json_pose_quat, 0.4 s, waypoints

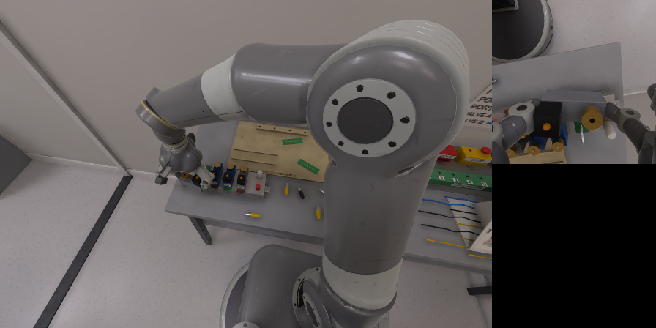R 295 427 151, 0 0 -100, 16 99 0, 74, tips 0 -50 176, 30 100 175, 0 47 178, -30 95 176. Camera 10 175 730, 55 14 -83, 24 -97 0
{"arm": {"position": [0.295, 0.427, 0.151], "rotation": [0.001, -0.081, -0.997, -0.001], "gripper": 0.074, "thumb": [0.000, -0.050, 0.176], "index": [0.030, 0.100, 0.175], "middle": [0.000, 0.047, 0.178], "ring": [-0.030, 0.095, 0.176]}}

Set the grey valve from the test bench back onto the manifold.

{"arm": {"position": [0.326, 0.429, 0.156], "rotation": [0.000, -0.340, -0.940, -0.001], "gripper": 0.059, "thumb": [0.000, -0.034, 0.174], "index": [0.030, 0.098, 0.176], "middle": [0.000, 0.022, 0.174]}}
